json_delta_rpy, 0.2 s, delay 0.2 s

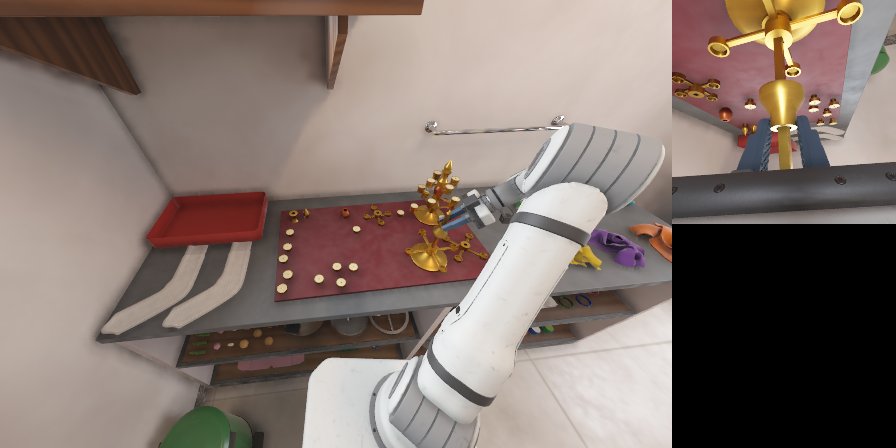R 524 -183 189, 4 71 -71, -100 5 0, 25. Base. Camera 5 152 691, 71 2 -70, 3 -100 0

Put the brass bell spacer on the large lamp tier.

{"arm": {"position": {"x": -0.4, "y": 0.2, "z": -23.6}, "grip": 0.00}}
